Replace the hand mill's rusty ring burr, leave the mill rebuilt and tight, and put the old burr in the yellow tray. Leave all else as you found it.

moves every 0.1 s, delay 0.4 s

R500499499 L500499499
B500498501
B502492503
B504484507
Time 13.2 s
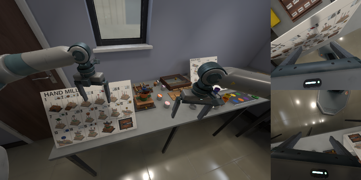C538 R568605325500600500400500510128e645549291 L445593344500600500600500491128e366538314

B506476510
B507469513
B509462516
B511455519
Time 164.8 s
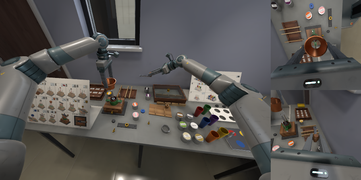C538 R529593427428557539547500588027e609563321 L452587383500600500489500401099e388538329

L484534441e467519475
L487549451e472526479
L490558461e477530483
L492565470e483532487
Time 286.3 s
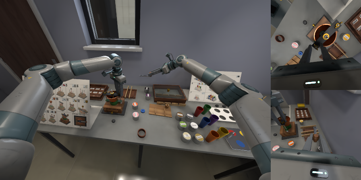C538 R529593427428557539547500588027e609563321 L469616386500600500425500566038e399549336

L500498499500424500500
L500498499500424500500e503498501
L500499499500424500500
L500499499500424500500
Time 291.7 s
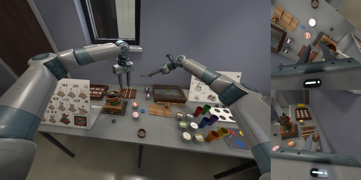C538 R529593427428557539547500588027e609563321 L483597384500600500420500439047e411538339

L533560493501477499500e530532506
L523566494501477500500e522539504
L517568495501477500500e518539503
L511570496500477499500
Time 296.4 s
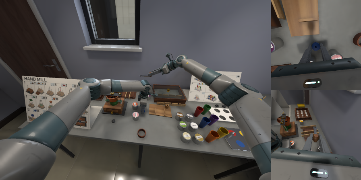C538 R529593427428557539547500588027e609563321 L515656378500600500489500401037e439570344

L489429500500496500500e492461500
L482431502500496500500e486463498
L476433503499497500500e484465497
L466439504499497500500e475468495
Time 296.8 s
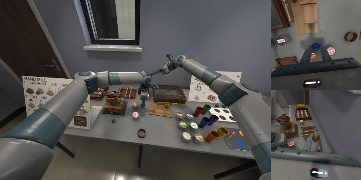C538 R529593427428557539547500588027e609563321 L515638378500600500489500401037e437559345

L457445505499497500500
L447457507500497500500
L439468508500497500500
L434481509500496500500
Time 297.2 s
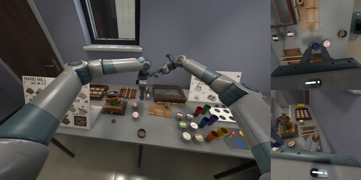C538 R529593427428557539547500588027e609563321 L510615379500600501493501400037e432546344

L431490510e451499487
L430497510500496501500e452501485
L429500510e454502484
L432504509500497501500
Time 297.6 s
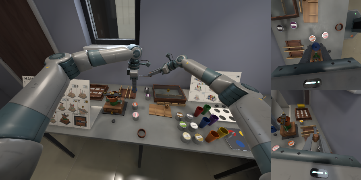C538 R529593427428557539547500588027e609563321 L495600381501600500497500400037e419539342

L437507508500497500500
L451511506500497500500
L466512504
L481510502500499501500
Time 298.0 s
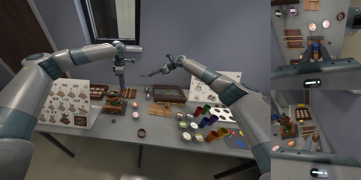C538 R529593427428557539547500588027e609563321 L473598385500600500501500400037e402538337

L490507501
L496503500
hold
hold
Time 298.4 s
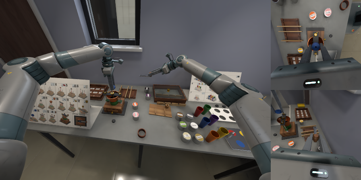C538 R530593427428557539547500588027e610563321 L456601387501600500504500400037e391541332

hold
hold
hold
hold
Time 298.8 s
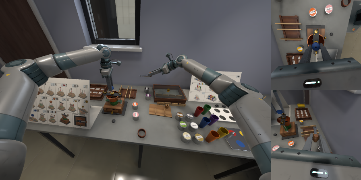C538 R529593427428557539547500588027e609563321 L453603388500600500504500400037e389542331

hold
L501499498
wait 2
L501504499
L501508499
L501513499
L501514499
L501514499
L500514499
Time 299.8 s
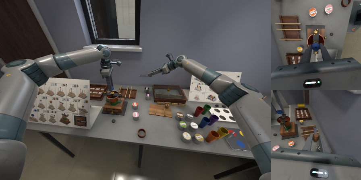C538 R529593427428557539547500588027e609563321 L453604388500600500504500400037e389542331

L500514498
L500514498e501506501
L500510498
hold
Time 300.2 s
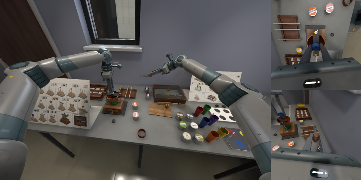C538 R529593427428557539547500588027e609563321 L454609388500600500504500400037e389545331

hold
hold
L500500499500500500513
hold
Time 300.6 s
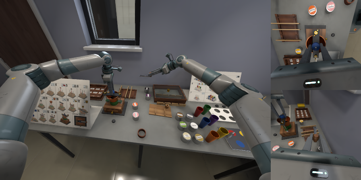C538 R529593427428557539547500588027e609563321 L454613388500600500504500400037e389547331

hold
hold
hold
hold
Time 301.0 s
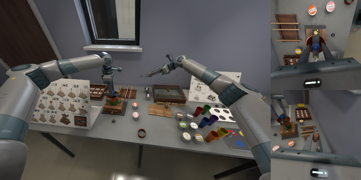C538 R529593427428557539547500588027e609563321 L453614388500600500504500400050e389547331

R488498491500497501500 L500490499
R475498483500494502500 L500480499
R459498472501490503500 L500469499
R449498465501487504500 L501463495500497500500
R443498460501485504500 L502462479500486500500
R440497459501484505500 L504465461500473500497e488480490
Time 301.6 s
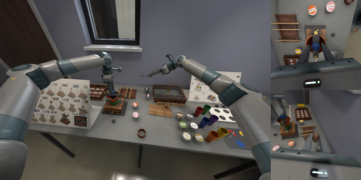C538 R529593426427557538547500588027e609563321 L453613388500600500504500400050e389547331

R439497458501484505500 L505477442500463500500e481484486
R439497458501484505500 L505491433500458500497e479490485
R440498458501484505500 L505514435499456500500e479503487
R441500459501484505500 L505535443499455499500e484512491
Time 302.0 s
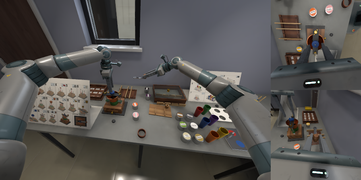C538 R514593417421554529535501594027e607566322 L454603386500600500508500400050e389542331

R444504461500485504500 L504553456498455499500
R448508464500486504500 L503564466499455499500
R461510472500490503500 L503570476499456499500
R475512481500493502500 L502572482499456499500
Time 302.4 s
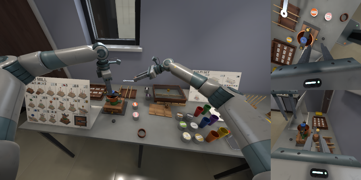C538 R495592404415550515518501598027e601570324 L455598368500600501550501413044e381538326

R488511489 L502572488499456500500
R495508494500498501500 L502570492500457500500e504539503
L502562495500462500500e505533503
L501551496501469500500
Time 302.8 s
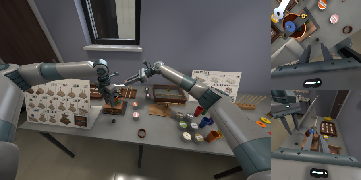C538 R478595393411546501502501600027e592575327 L457617356500600501585500448044e378546324

L501534497501480500500
L501518498
hold
hold
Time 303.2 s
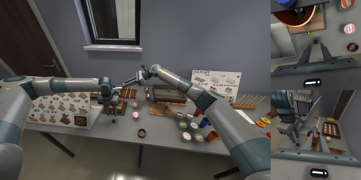C538 R474598390411546499499501600027e590578327 L457640353500600500600500493044e378558325

hold
hold
R501503498 L500511499
R501507497 L500521499
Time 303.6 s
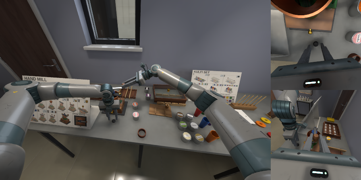C538 R474598390411546498499501600027e590578327 L457649353500600500599500511044e379562325

R501510498 L500526499
R501510498 L501522499
R501509499 L501513499
R501507498 L501506498500500499460
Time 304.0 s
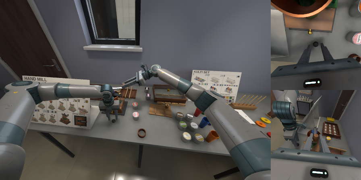C538 R474598390411546498499501600027e590578327 L457651353500600500599500511044e379563325

R501507498 L500501499500500500460
R501507498 L500500499500500500473
hold
hold
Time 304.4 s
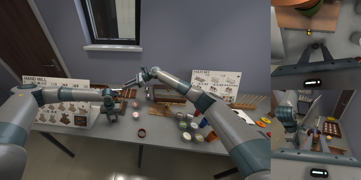C538 R474602390411545498499501600027e590580326 L457658352500600500599500511038e380567325

R501500499
hold
hold
L500489499
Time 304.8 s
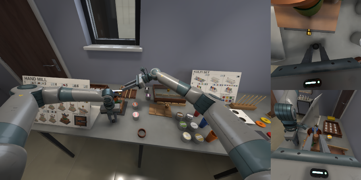C538 R474604390411545498499501600027e590581326 L457658353500600500599500511027e380568325

L500477499
L501459500e497476501
L501445499500497500500
L501436500500484500500
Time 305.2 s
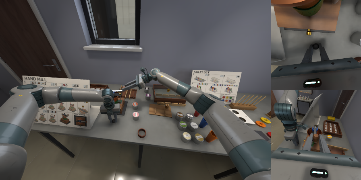C538 R474605390411545498499501600027e590582326 L457658353500600500599500510027e380568325

L501431500500468500500
L500429502500456500500
L500429504499451500500e502463500
L500429508499449500500
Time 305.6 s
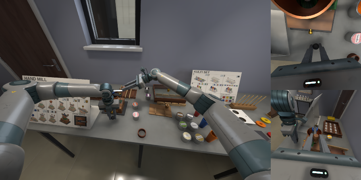C538 R474604390411545498499501600027e590582326 L457645353500600500599500513027e379562325

L500430514499448500500
L499434523500448500500
L498440532500448500500
L497455545500448501500
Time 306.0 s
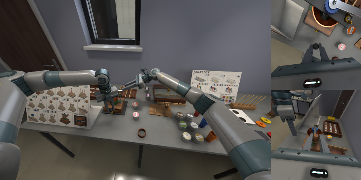C538 R474604390411545498499501600027e590582326 L457622354500600500583500556027e377551324

L497471555500449501500e524483513
L496488561501450501500e527491516
L496500560501453501500e527498516
L496510547502462500500e522504514
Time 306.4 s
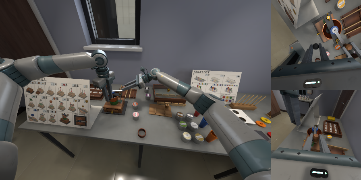C538 R474604390411545498499501600027e590582326 L456602362500600500538500593027e379539324

L497514531502472500500
L499512517502482500500
L499509508501490501500
L501504503501495500500
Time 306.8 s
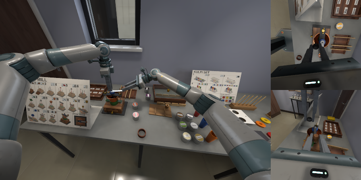C538 R474605390411545498499501600027e590582326 L454598381500600498483502599027e387536328

L501502501
hold
hold
hold
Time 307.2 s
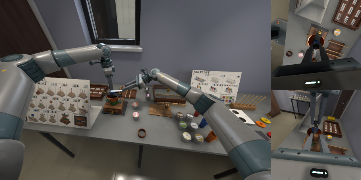C538 R474605390411545498499501600027e590582326 L454602387500600500464500593027e390537331

L501502498
L502505498
L502508498
L501508499
L501508499
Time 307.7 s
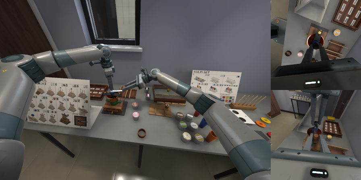C538 R474605390411545498499501600027e590582326 L454603388501600500462500593027e390537331

L501507499
L501505499
hold
hold
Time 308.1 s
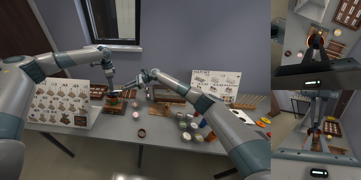C538 R474605390411545498499501600027e590582326 L454605388500600500463500593027e390539331

L501500499500523500500
L501500499500547500500
L501500499500566500500e503504502
L501500499500573500500
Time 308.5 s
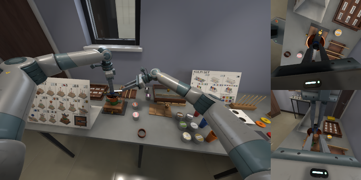C538 R474605390411545499499501600027e590582326 L454607388500600500463500593027e390540331

L501500499501576500500
L501500499501576500500
L501500499501577500500e502505502
L501500499500577500500
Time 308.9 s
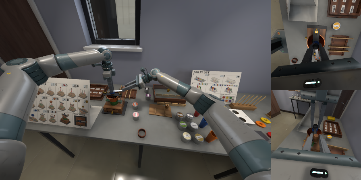C538 R474605390411545499499501600027e590582326 L454607388500600499501501600027e390541331

L501500499500577500500
L501500499500576499500e501505501
L501500499500576499500
L501500499500577499500
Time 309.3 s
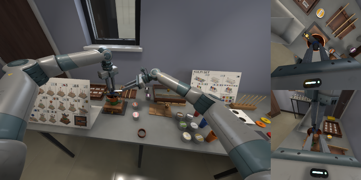C538 R474605390411545499499501600027e590582326 L454607388500600500576500565027e390542332

L501500499500577499500e501505501
L502500499500577499500
L502500499500576499500
L502500499500576499500e501505501
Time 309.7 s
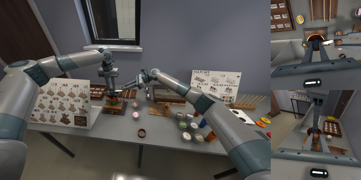C538 R474605390411545499499501600027e590582326 L454607388500600500599500486027e390543332

L502500499500577499500
L502500499500577500500
L501500498500577500500e503503502
L501500498500576500500
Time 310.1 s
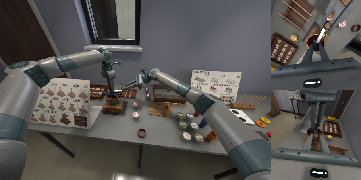C538 R474605390411545499499501600027e590582326 L454607388500600500554500416027e390544332

L501500498500576500500
L501500499500577500500
R500499499 L501500499500577500500e503503502
L501500499500577500500
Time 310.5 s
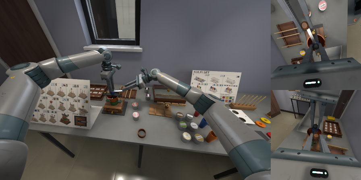C538 R474605390411545498499501600027e590582326 L454607388500600500472500404027e390546332

L501500498500576500500
L501500498500576500500
L501500499500576500500e503503502
L501500499499560500500
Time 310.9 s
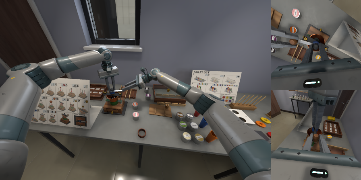C538 R474605390411545498499501600027e590582326 L454607388500600500409500459027e390546332

L501500499500537500500
hold
hold
hold
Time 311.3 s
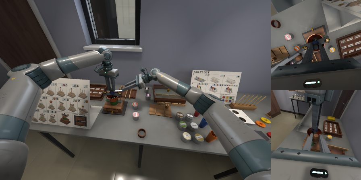C538 R474605390411545498499501600027e589582326 L454607388500600500409500541027e390547332

hold
L501500499500499500513
hold
hold
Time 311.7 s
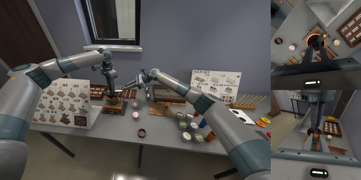C538 R474605390411545498499501600027e589582326 L454607388500600500427500568027e390547332

hold
L500498498500493500500
L500498498500472500500
L500498499500450500500e501499500
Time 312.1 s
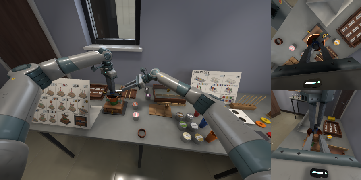C538 R474605390411545498499501600027e590582326 L454608388500600500427500568040e390547332

L501499499500433500500
L501499499500427500500
L501499499500424500500e501498500
L501499499501424500500
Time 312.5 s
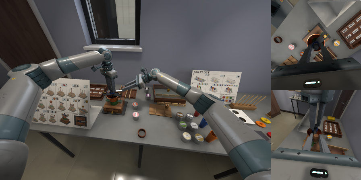C538 R474605390411545499499501600027e590582326 L454607388500600500421500561040e390547332

L500498499501423500500
L500499498500424500500
L500499498500424500500e502499501
L500499499500424500500
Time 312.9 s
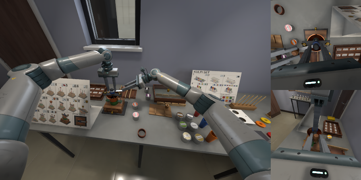C538 R474605390411545498499501600027e590582326 L454608388500600499401500489040e390547332

L501499499500423500500e503495501
L501498499500423500500
L501498499500423500500
L501499498500424500500
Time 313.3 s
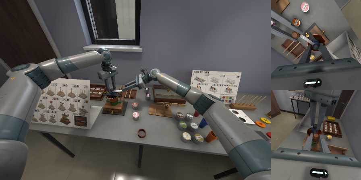C538 R474605390411545499499501600027e590582326 L454608388501600500443500418040e390547332

L501499498500424500500e504498502
L501499498500424500500
L501499499500423500500
L501498499500423500500e503496501
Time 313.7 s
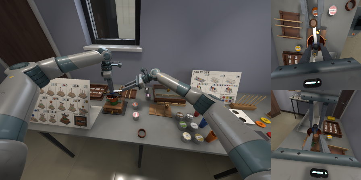C538 R474605390411545499499501600027e590582326 L454607388500600500525500403040e390545332

L500499499500423500500
L500499499500424500500
L501499498500424500500e503496501
L501499499500424500500
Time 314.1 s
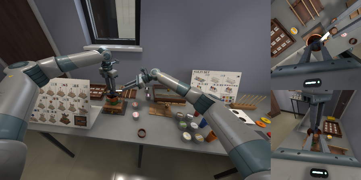C538 R474605390411545498499501600027e590582326 L454607388500600500590500456040e390544331

L501498499500424500500
L501499499500423500500e503497501
L501499499500423500500
L501499499501423500500
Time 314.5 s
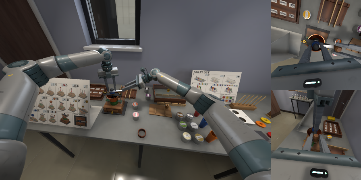C538 R474605390411545498499501600027e590582326 L454608388500600500592500539040e390543331

L501498498501426500500e503495501
L501499498501445500500
hold
L501499499500487500500
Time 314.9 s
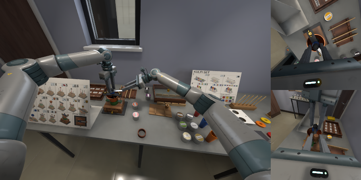C538 R474605390411545498499501600027e590582326 L454608388500600500531500595040e390541331

hold
hold
hold
L500498498500500500460
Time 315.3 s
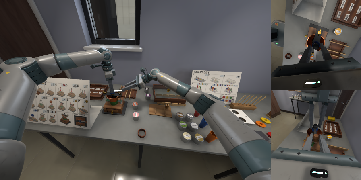C538 R474605390411545498499501600027e590582326 L454608388500600500466500594040e390540331

hold
hold
hold
L501499499500511500500
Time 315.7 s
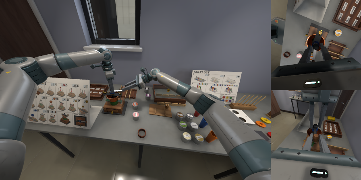C538 R474605390411545498499501600027e590582326 L454607388500600500462500593040e390540331

L501499499500533500500
L501499499500555500500
L501499499500568500500e504505503
L501499499500574500500
